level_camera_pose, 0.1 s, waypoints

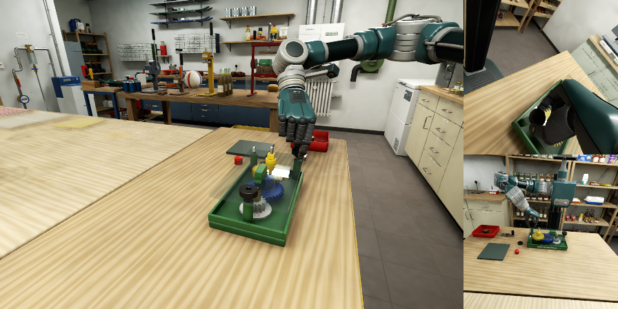R 155 200 520, 0 100 1, 1 1 -100, 13, tips 16 26 125, 15 64 125, 7 45 62, -10 43 56, -22 42 51. Base. Camera 290, 0 37 93, 100 1 0
R539550380500600501501501400013t500500500i500500500m500500500r500500500l500500500 B500500500

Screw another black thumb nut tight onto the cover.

R539550380499600500439500421000t502522494i503482494l501500501
